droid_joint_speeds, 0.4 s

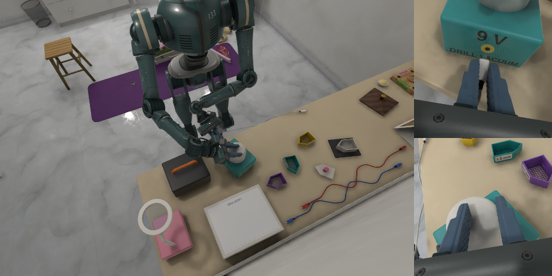R joints 44 13 -33 65 -97 70 -66, 576 -5 151, 10 85 -52, 99 -12 0, 30. L joints 36 -2 -86 80 -20 -99 -80, 447 -35 39, 79 30 -54, 36 -93 -1, 11. Torso joints 440. Base. Camera 935 -226 962, -49 13 -86, 34 94 -6

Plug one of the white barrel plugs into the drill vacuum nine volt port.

[-0.01, -0.01, -0.01, -0.05, 0.01, -0.02, -0.05, 0.72, 0.05, 0.01, 0.04, -0.06, 0.04, 0.08, -0.03, 1.00, -0.001, 0.000, 0.000, 0.000]
